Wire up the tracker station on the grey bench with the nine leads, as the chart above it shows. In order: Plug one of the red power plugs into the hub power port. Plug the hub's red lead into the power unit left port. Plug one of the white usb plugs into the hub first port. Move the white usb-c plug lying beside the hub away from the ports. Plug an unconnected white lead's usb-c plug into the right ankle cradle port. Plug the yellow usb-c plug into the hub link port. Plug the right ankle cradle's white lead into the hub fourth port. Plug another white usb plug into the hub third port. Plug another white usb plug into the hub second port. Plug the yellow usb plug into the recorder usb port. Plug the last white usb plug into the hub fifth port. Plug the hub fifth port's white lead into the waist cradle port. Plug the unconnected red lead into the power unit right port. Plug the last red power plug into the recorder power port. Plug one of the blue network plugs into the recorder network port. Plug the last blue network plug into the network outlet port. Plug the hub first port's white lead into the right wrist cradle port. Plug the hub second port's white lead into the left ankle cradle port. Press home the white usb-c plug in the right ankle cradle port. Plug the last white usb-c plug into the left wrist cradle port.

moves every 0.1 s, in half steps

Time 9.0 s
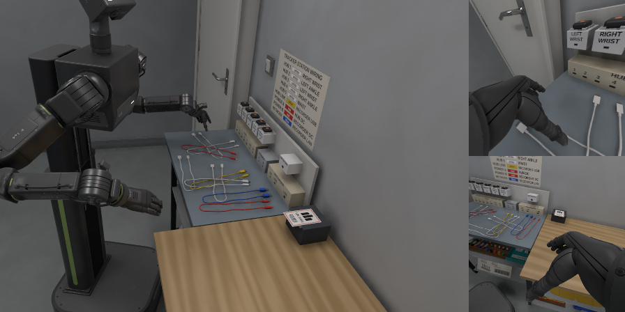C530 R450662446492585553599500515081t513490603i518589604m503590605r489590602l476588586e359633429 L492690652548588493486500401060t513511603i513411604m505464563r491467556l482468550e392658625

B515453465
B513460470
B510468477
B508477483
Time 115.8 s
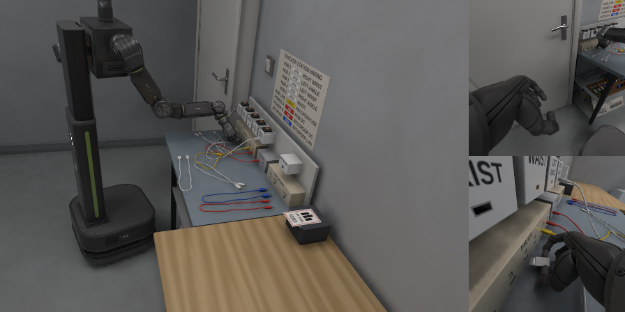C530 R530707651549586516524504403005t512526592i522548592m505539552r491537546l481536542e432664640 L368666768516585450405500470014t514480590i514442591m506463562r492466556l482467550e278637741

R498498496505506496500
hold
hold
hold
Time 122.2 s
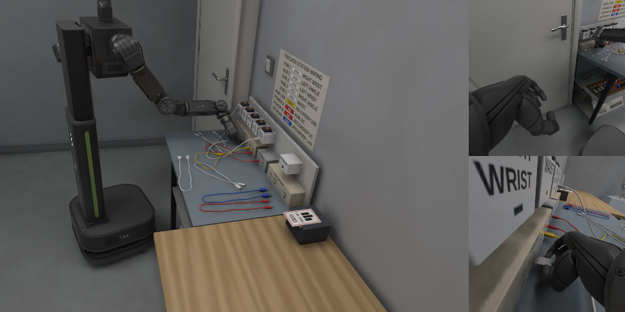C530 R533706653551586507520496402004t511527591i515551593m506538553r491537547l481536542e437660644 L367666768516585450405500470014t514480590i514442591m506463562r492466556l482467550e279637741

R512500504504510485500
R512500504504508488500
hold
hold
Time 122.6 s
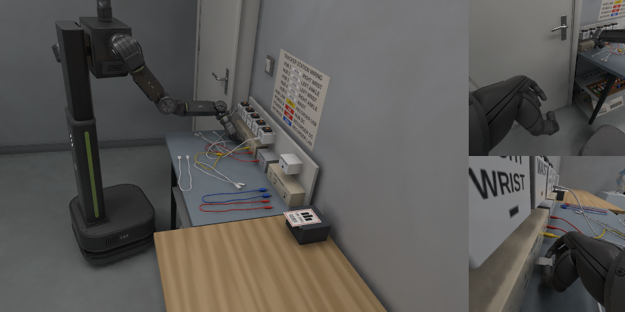C530 R533706653557582506515496401004t509529590i515552594m506538553r491537547l481536542e437660645 L367666768516585450405500470014t514480590i514442591m506463562r492466556l482467550e279637741

hold
hold
hold
hold
R504500498500490500500
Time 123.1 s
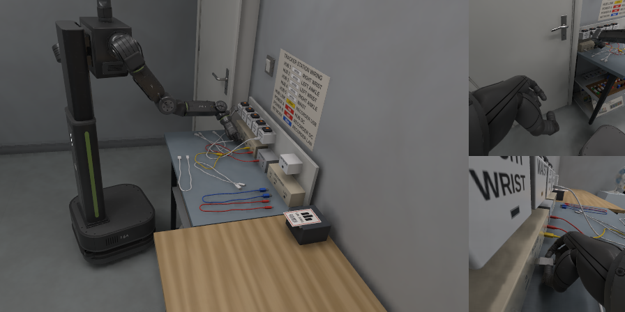C530 R534706653558581506514497401003t508529589i515552594m506538553r491537547l481536542e437660645 L367666768516585450405500470014t514480590i514442591m506463562r492466556l482467550e279637741

R498502496500484500500
R494502495500484500500
R489502494
R488500493
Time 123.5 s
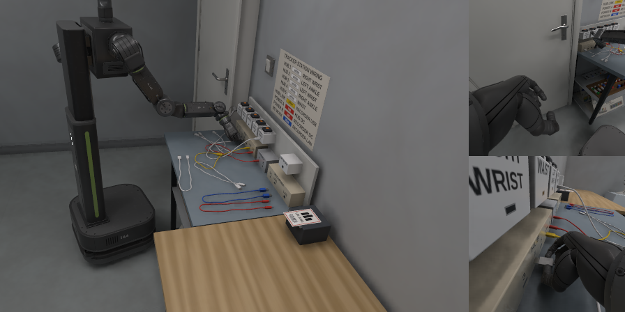C530 R533706653557581510521497402003t510529590i515551594m506538553r491537547l481536542e434662642 L368666768516585450405500470014t514480590i514442591m506463562r492466556l482467550e279637741

R488498493t508522486i505475481m500500499
R489498494t507518490i504478485m500501498r500500499
R491500496t506514493i503482489
Rt506514493i503483490m500501500
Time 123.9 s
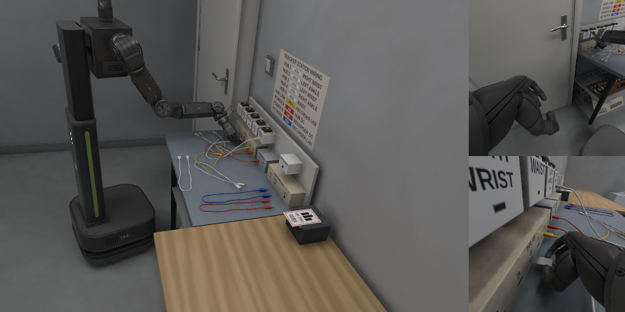C530 R532706653557581510522496403004t511528591i515551594m506538551r491537547l481536542e432663641 L368666768516585450405500470014t514480590i514442591m506463562r492466556l482467550e279637741

Rm500500501
hold
hold
hold
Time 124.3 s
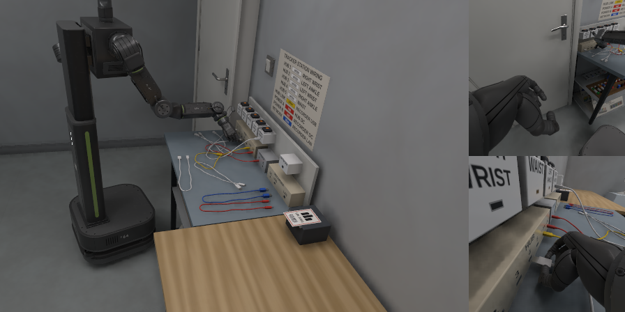C530 R531706653557581510522496402005t512526591i515550593m506539552r491537546l481536542e432663641 L368666768516585450405500470014t514480590i514442591m506463562r492466556l482467550e279637741

hold
hold
R504500498499500504500
R508502496498500506500
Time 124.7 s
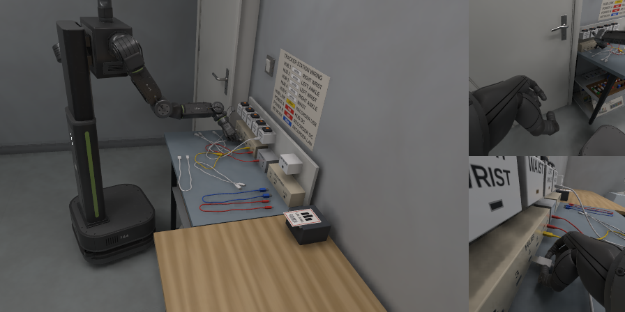C530 R531706653557582510522496403006t513526591i515550593m506539552r491537546l481536542e432663641 L368666768516585450405500470014t514480590i514442591m506463562r492466556l482467550e278637741

R511502496498500506500t503515492i503485491
R510502497
R510500500t503515493i503486491
R509500502
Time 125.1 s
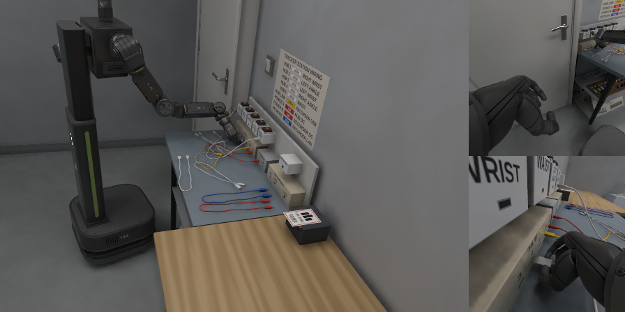C530 R533707652555583509522496403005t513526591i516550593m506539552r491537546l481536542e434662642 L368666768516585450405500470014t514480590i514442591m506463562r492466556l482467550e278637741

R507498500
Rt504516492i503485490r500500501
Rt505518491i504483489
R503500500t505520489i504481487
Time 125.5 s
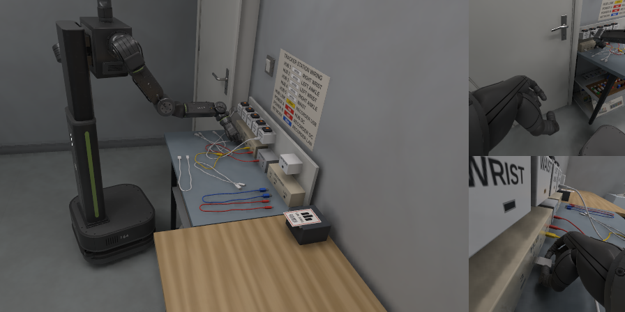C530 R533707652555583509522496403005t512526591i515550593m506539552r491537547l481536542e435661642 L367666768516585450405500470014t514480590i514442591m506463562r492466556l482467550e279637741

Rt505522487i504479485
Rt506524485i505478483
Rt507527482i506475479
R503498502501504498500t507528480i506474477
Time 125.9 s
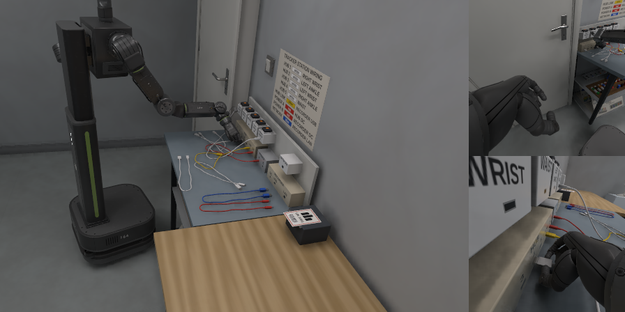C530 R533707652555583509522496403005t511526591i515550593m506539552r491537547l481536542e435661642 L367666768516585450405500470014t514480590i514442591m506463562r492466556l482467550e279637741

R506498505501508496500
R508496506503512492500
R510494507503512490500
R511494506503510492500
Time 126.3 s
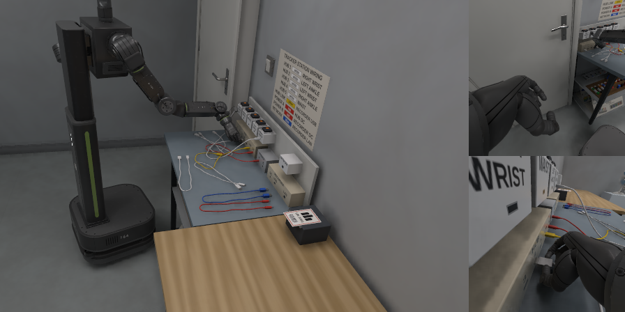C530 R534707653557582507518496402005t511527591i515551594m506539552r491537547l481536542e436660644 L367666768516585450405500470014t514480590i514442591m506463562r492466556l482467550e279637741

R509496504
hold
hold
hold
R508498503501502496500t509527480i507472475
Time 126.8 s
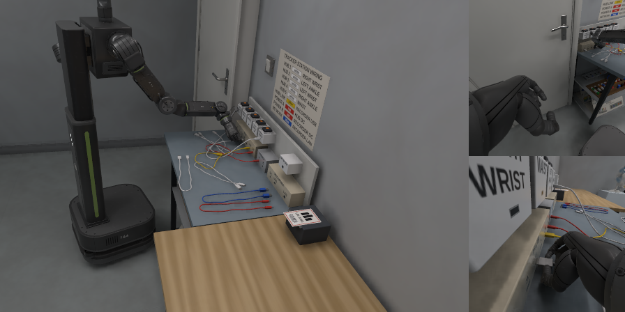C530 R534706653559581506514497401004t509528590i515551594m506539552r491537547l481536542e437660645 L367666768516585450405500470014t514480590i514442591m506463562r492466556l482467550e279637741

R509498504502504491500t509528479i507471474
R512498507502506487500
R514498508503508482500
R515498506504510481500
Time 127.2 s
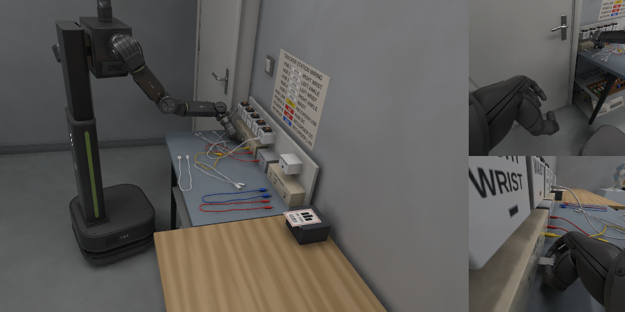C530 R535706654563577505511497401003t508530590i515553594m506539552r491537547l481536542e437660646 L367666768516585450405500470014t514480590i514442591m506463562r492466556l482467550e279637741

R517498508504510481500
R520498507504508485500
R518498506
hold
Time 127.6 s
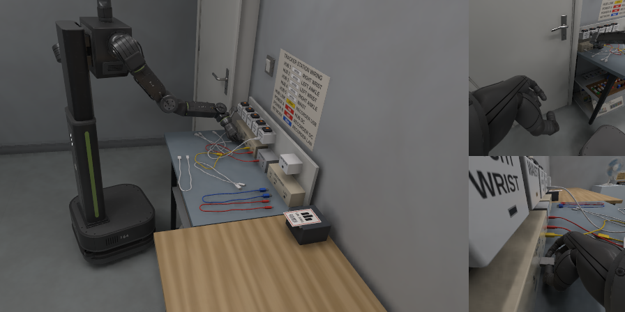C530 R536706654569572503506498400003t507531589i515553594m506539552r491537547l481536542e438658647 L367666768516585450405500470014t514480590i514442591m506463562r492466556l482467550e279637741

hold
hold
hold
R507498498501490498500
R499498494501480498500
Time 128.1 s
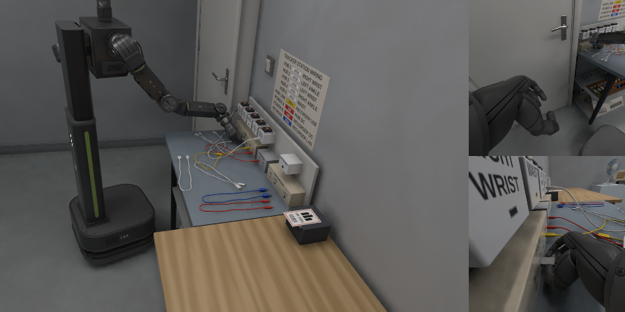C530 R536706655570572503506498400002t507531589i515554594m506539552r491537547l481536542e438658647 L367666768516585450405500470014t514480590i514442591m506463562r492466556l482467550e279637741

R495498494498476499500
R493498492498478499500
hold
hold
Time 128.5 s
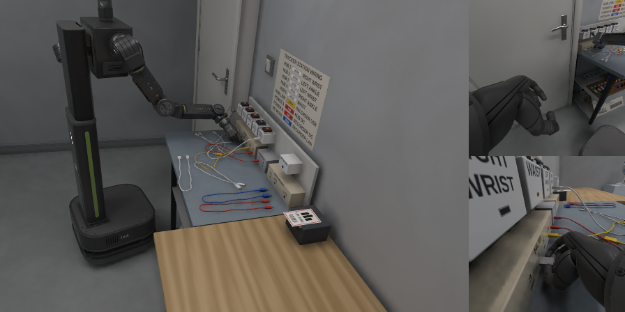C530 R536706654569572511517498402003t509531590i515553594m506539552r491537547l481536542e434662642 L368666768516585450405500470014t514480590i514442591m506463562r492466556l482467550e279637741

hold
hold
hold
Rt510525480i507469473m500499501
Rt508520487i505474480m500499502r500499501l501499502
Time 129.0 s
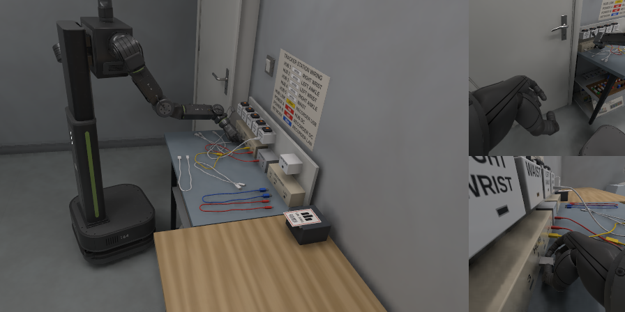C530 R535706654569571511519498402003t509531590i515553594m506538552r491537547l482536542e433663642 L368666768516585450405500470014t514480590i514442591m506463562r492466556l482467550e278637741

Rt507506496i502489492m500499505r500499502l501497503
R498498499t505493500i499503497m500499508r500497506l501498507
Rt505490501i499506498m500499507r500498507
Rt503490502i498507499m500500505r500499506l500500505
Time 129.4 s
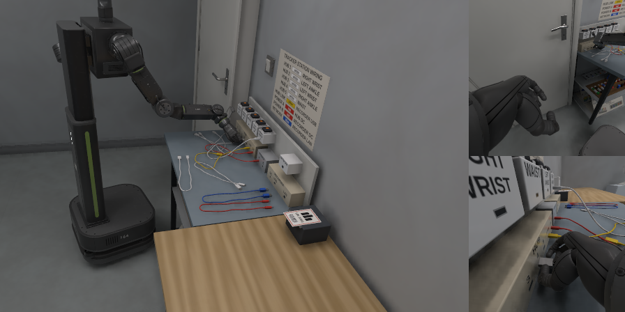C530 R535706654569571511519498402009t514525590i515555591m506536560r492534553l483533548e433663642 L368666768516585450405500470014t514480590i514442591m506463562r492466556l482467550e278637741

Rt501495501l500500503
Rt500499499i500501500l500500502
R500500497
Ri500499500
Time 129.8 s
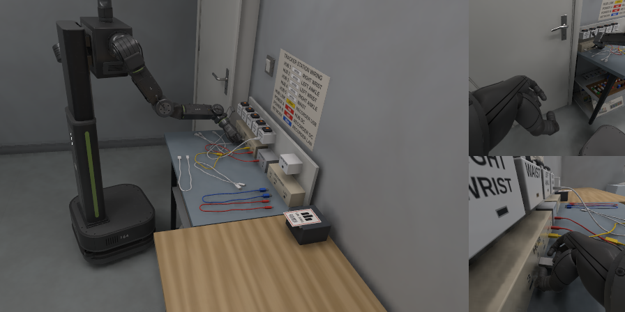C530 R535706654569571511519498402015t514520590i514559591m506537562r492534556l482533551e433663642 L368666768516585450405500470014t514480590i514442591m506463562r492466556l482467550e278637741

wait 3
R497494498
R491488496l500500499
R476472489500496500500
R456458485502492501500t500499500i500501500e450530463
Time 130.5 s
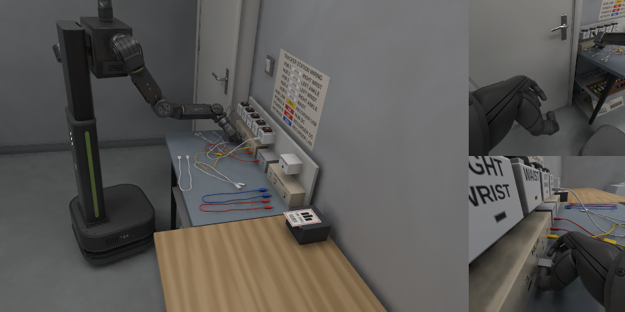C530 R534705654569571512519498402015t514520590i514558591m506537562r492534556l482533551e432664641 L368666768516585450405500470014t514480590i514442591m506463562r492466556l482467550e278637741

R431446476500480503500e421540436
R407442468499466504500i500501500e400542410
R390444460497454508500e388536386
R382448457497444508500e387522368
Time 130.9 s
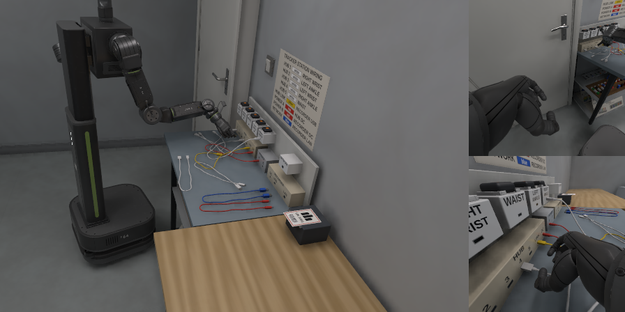C530 R522697650565573521532498405016t514519590i514559591m506537562r492534556l482533550e418670629 L368666768516585450405500470014t514480590i514442591m506463562r492466556l482467550e279637741

R383454452496438509500e394502351
R387460448496432509500e404478335
R393468440493428510500e416452319
R400476430493426510500e427424308
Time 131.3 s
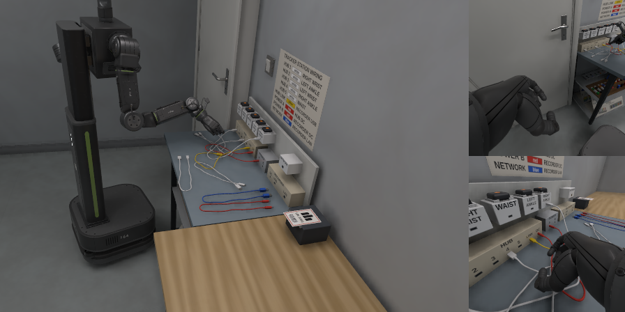C530 R506691643554576536557498418016t514519590i514559591m506537562r492534556l482533550e403669606 L368666768516585450405500470014t514480590i514442591m506463562r492466556l482467550e279637741

R410488420491426508500e440394303
R419496412491426508500
R426502405490426507500
R430504403490426507500
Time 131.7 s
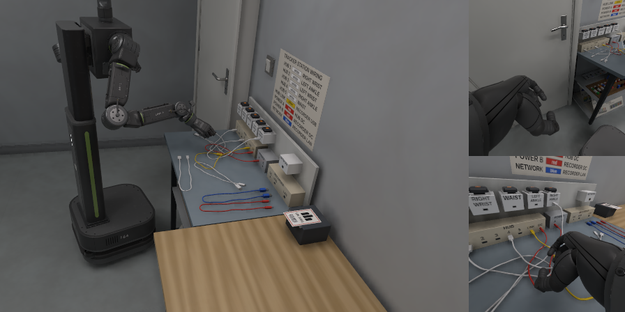C530 R490690629531581550587498450016t514519590i514559591m506537562r492534556l482533550e394651576 L367666768516585450405500470014t514480590i514442591m506463562r492466556l482467550e279637741

R436504405491430506500
R440506410491436506500e521320398
R445506416492444504500e504370438
R452508421492452504500e473432472
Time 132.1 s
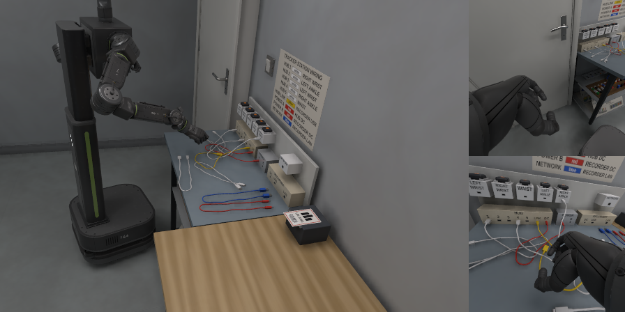C530 R481691617512584553598499480016t514519590i514559591m506537562r492534556l482533550e395625559 L367666768516585450405500470014t514480590i514442591m506463562r492466556l482467550e279637741

R456506425494460501500e452478494
R458506426494462501500e440506507
R451514418494460498500e429538524
R445526416494460498500e424566541
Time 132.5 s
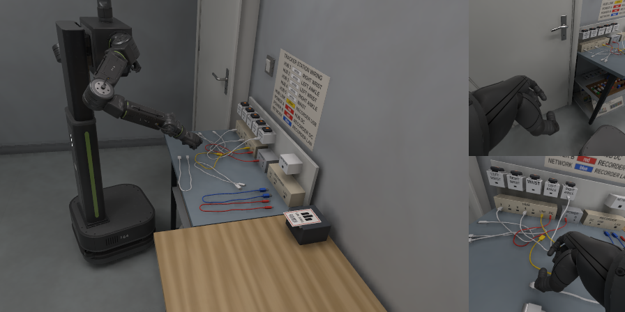C530 R474693604499587550600500502016t514519590i514559591m506537562r492534556l482533550e387623559 L367666768516585450405500470014t514480590i514442591m506463562r492466556l482467550e279637741

R454536435498468496500e437580550
R467540460e460574547
R483530482501490498500e482550534
hold
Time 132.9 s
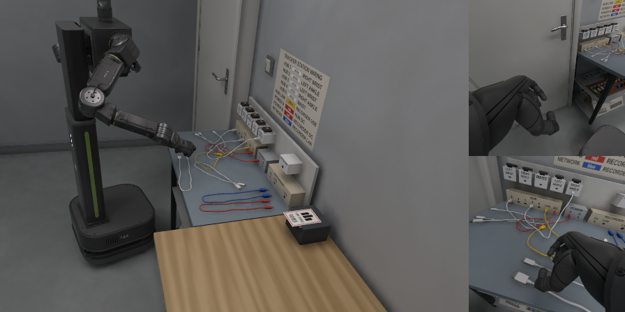C530 R467698594492587548598499518016t514519590i514559591m506537562r492534556l482533550e379634566 L367666768516585450405500470014t514480590i514442591m506463562r492466556l482467550e279637741

R498508499
hold
hold
hold
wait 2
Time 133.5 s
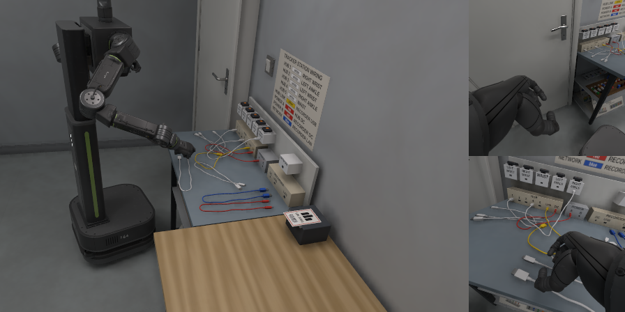C530 R466699594492587548598499518016t514519590i514559591m506537562r492534556l482533550e379636566 L367666768516585450405500470014t514480590i514442591m506463562r492466556l482467550e279637741

R502500501
hold
hold
R502500501
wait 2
R498500503
R489508512e489514512
R478520523e478526523
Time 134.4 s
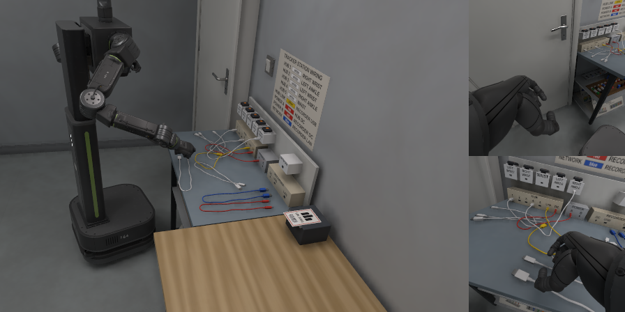C530 R466700594492587548598499518016t514519590i514559591m506537562r492534556l482533550e379636567 L367666768516585450405500470014t514480590i514442591m506463562r492466556l482467550e279637741

R468538536499500502500e472534531
R463554542499498502500
R469558534
R479552522
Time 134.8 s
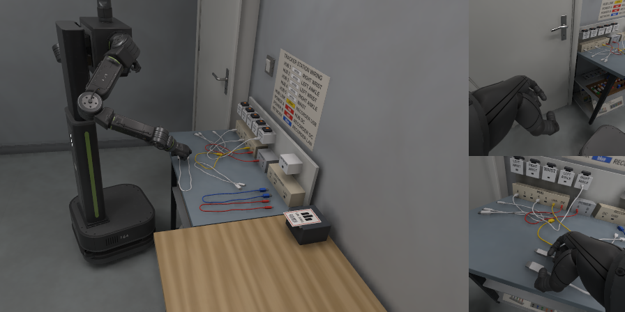C530 R462705599491588548598500518016t514519590i514559591m506537562r492534556l482533550e374641571 L367666768516585450405500470014t514480590i514442591m506463562r492466556l482467550e279637741

R490536510
R496524505
hold
hold
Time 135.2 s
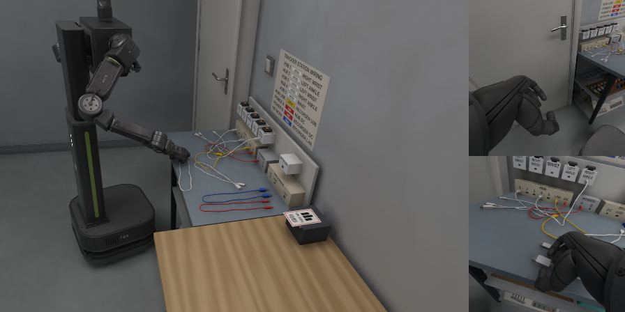C530 R460711601492588548598499519016t514519590i514559591m506537562r492534556l482533550e374643573 L367666768516585450405500470014t514480590i514442591m506463562r492466556l482467550e279637741

R499508502500500503500t500505501i500496501
hold
Rt500504500
R502508501i500496501
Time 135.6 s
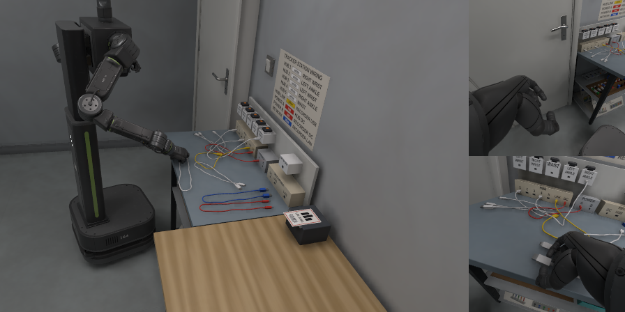C530 R459711601492587548598499519009t514524591i515554591m506537562r492534556l482533550e374643574 L367666768516585450405500470014t514480590i514442591m506463562r492466556l482467550e279637741

Rt500501500i500496501
Rt500502500i500495500
Rt500503500i501495500
Rt499499500i500499500
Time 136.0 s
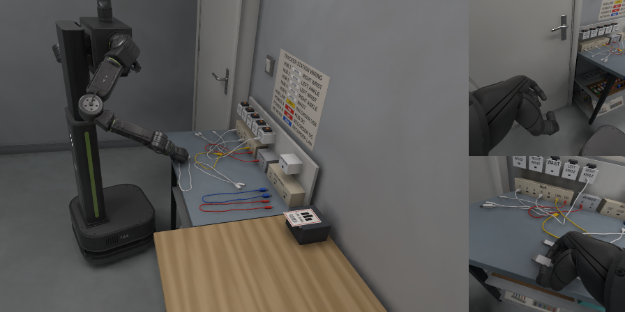C530 R460711601491587548598500519006t515525591i515551592m506537562r492534556l482533550e374644573 L367666768516585450405500470014t514480590i514442591m506463562r492466556l482467550e279637741

Rt500504498i501496498m500500499r500500499l500500499
Rt500508496i501492495m500500497r500500497l500500498
Rt501512495i502489494l501500498
Rt501511495m500500497r500500497l501500498
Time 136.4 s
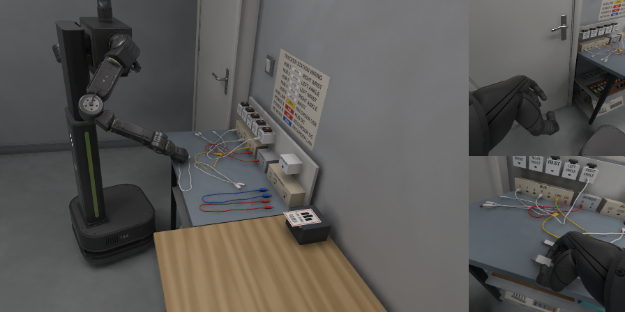C530 R460711601491587548598500519006t515525590i515550591m506537560r492534554l482533549e375644573 L367666768516585450405500470014t514480590i514442591m506463562r492466556l482467550e279637741

Rt501512495i502489494m500500497l501500498
Rr500500498l500500498
Rm500500497r500500498l500500498
hold
Rm500500498r500500498l500500498
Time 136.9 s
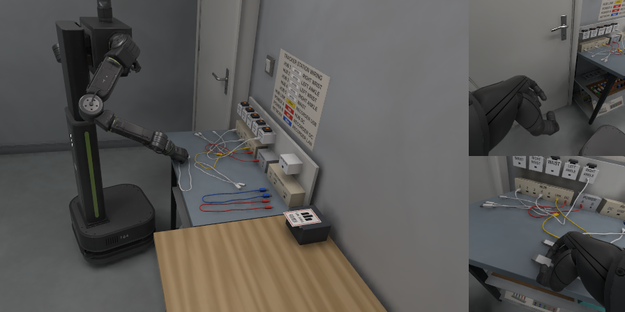C530 R460711601491587548598500519005t515526590i515550591m506537555r492533550l482533545e375644573 L367666768516585450405500470014t514480590i514442591m506463562r492466556l482467550e279637741

Rm500500498r500500498
hold
R500498500t502517491i504483490m500501499r500501499l500501499
R500494500t503522487i505480486m500501499
R502478504t502520488i504481487r500501499
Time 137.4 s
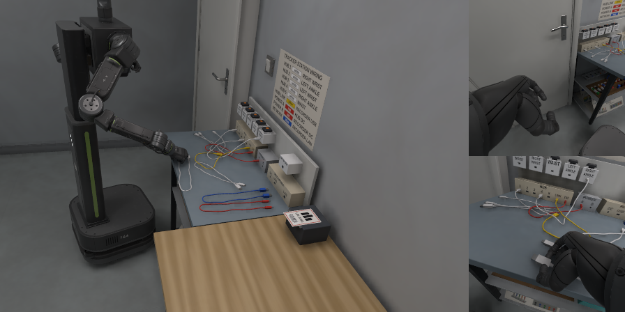C530 R460711601490587548598500519006t515526591i515550592m506538553r492534548l482534544e374643573 L367666768516585450405500470014t514480590i514442591m506463562r492466556l482467550e279637741

R509456512500502500500t501517491i503484490m500500499l500501499
R519444532500510500500t500512495i502488494m500500499r500501499
R536446559500520500500t501511495i502489494l500501499
R549460584500532500500t501512494i502487492e506530522
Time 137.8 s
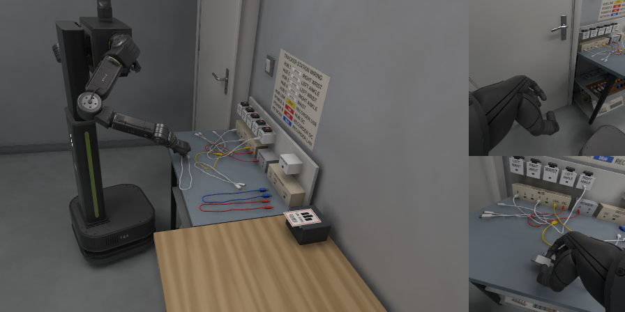C530 R463704606493588548599501513005t515526590i517550592m506538552r492535547l482535543e374641571 L367666768516585450405500470014t514480590i514442591m506463562r492466556l482467550e279637741

R560474600500542500500t502514493i503485491r499501499e506572562
R569484604501550498500t502517491i500484489e505606606
R575490604500558497500t503519490i501482487e510620640
R576494602500562497500t504521488i504480485e525612646
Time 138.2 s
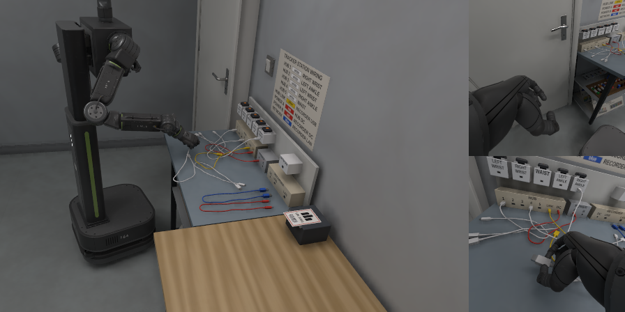C530 R473701622505588548599501488005t515526591i515550592m506538552r491536546l481535542e375654583 L367666768516585450405500470014t514480590i514442591m506463562r492466556l482467550e279637741

R578498599498566499500t504523485i505479483e540594640
R579500594498568499500e554576631
R579500594500568500500e566562625
R579500594500568500500e577552618
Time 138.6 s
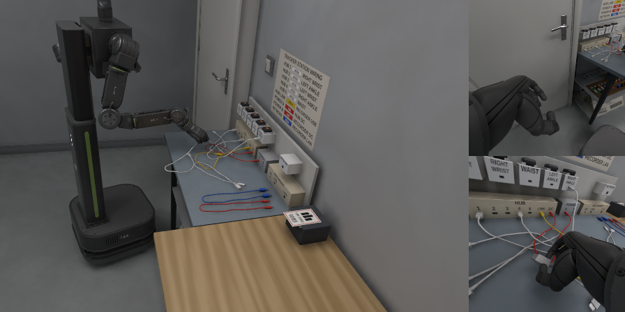C530 R486702636521588543589501454005t516526591i515550592m506538552r491536546l481535542e382667604 L367666768516585450405500470014t514480590i514442591m506463562r492466556l482467550e279637741

R579500594498568499500e590540610
R579500594497568500500e604528601
R582500594497568500500e615516596
R584502591498566499500e617504610
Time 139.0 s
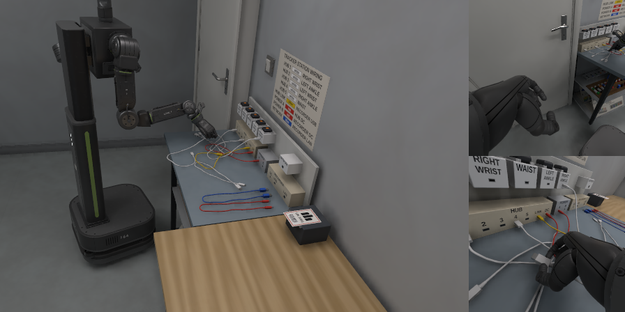C530 R498702651534588533567502426005t517526591i515549592m506538552r491536546l481535542e397672620 L367666768516585450405500470014t514480590i514442591m506463562r492466556l482467550e279637741

R590504587498562499500e616492625
R597508570498558499500e615478624
R605516546498552499500
R604522521498544499500
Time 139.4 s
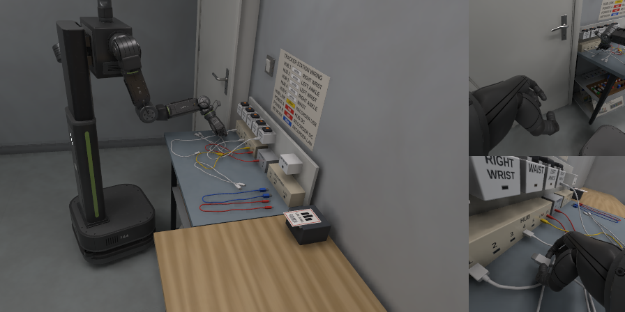C530 R512704660542588521544501410005t517526591i515550592m506538552r491536546l481535542e415670638 L368666768516585450405500470014t514480590i514442591m506463562r492466556l482467550e279637741

R595524506500532500500
R576520499500520500500
R551512498
R528506499
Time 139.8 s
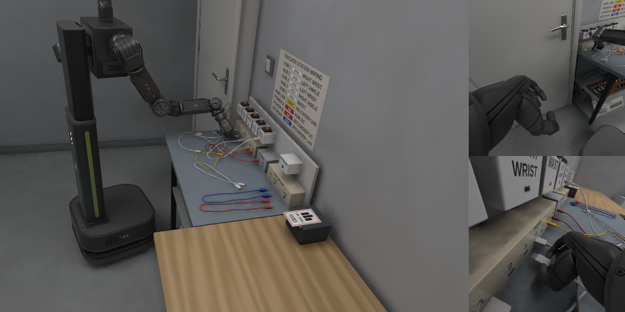C530 R526707662545588514531500405005t517526591i515550592m506538552r491536546l481535542e429664646 L368666768516585450405500470014t514480590i514442591m506463562r492466556l482467550e278637741

hold
Rt500521487i505480485
Rt499517490i503484489r500501500
Rt499512494i503488493m500500499r500501499
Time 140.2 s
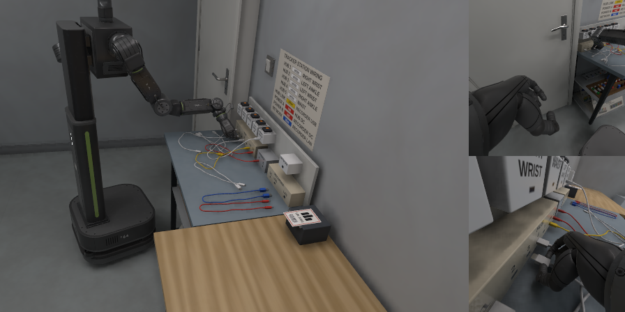C530 R527707662545588514531500405005t516526591i516550592m506538552r491536546l481535542e430663647 L368666768516585450405500470014t514480590i514442591m506463562r492466556l482467550e278637741

R501500498t499511494i502489493r500501500
Rm499500500
R500500497500502500500m500500501
hold
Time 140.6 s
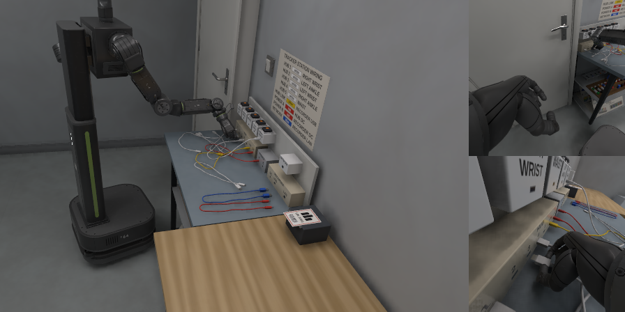C530 R527707662545588514530500405006t515526591i515550592m505538552r491537547l481535542e431663647 L368666768516585450405500470014t514480590i514442591m506463562r492466556l482467550e278637741

hold
hold
R501496498498500499500
R503494500496502499500
R507494500494502498500
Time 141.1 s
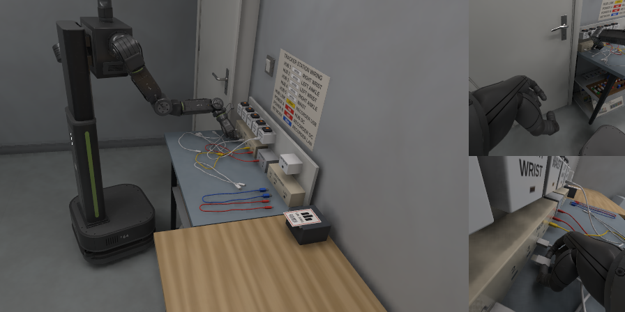C530 R527707662545588513530499405006t515526591i515550592m506538552r491537547l481535542e431663647 L368666768516585450405500470014t514480590i514442591m506463562r492466556l482467550e278637741

R509496502
R509498502
R507498500
R510498500
